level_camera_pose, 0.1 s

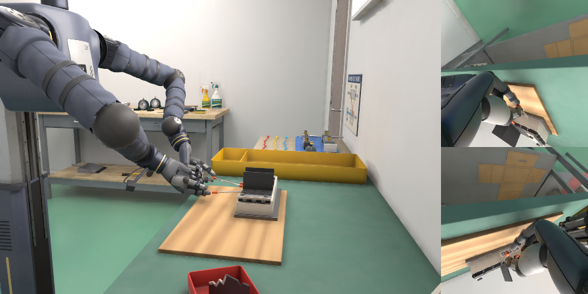R -43 323 1005, 89 12 -43, 23 71 67, 6, tips 15 31 124, 15 61 126, 6 43 74, -10 40 66, -22 39 59. L -29 325 1151, 91 35 -21, 40 -70 59, 0, tips 15 -37 125, 16 -56 126, 6 -44 66, -10 -42 59, -21 -40 55. Base. Camera 373, 0 19 98, 100 -1 0
R489581501589512457523571567006t500500500i500500500m500500500r500500500l500500500 L493581538591535479540430559000t500500500i500500500m500500500r500500500l500500500 B500500500

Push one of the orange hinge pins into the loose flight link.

R490581501589513457522571567006i500501500l501500500 Lt501493498i501506498
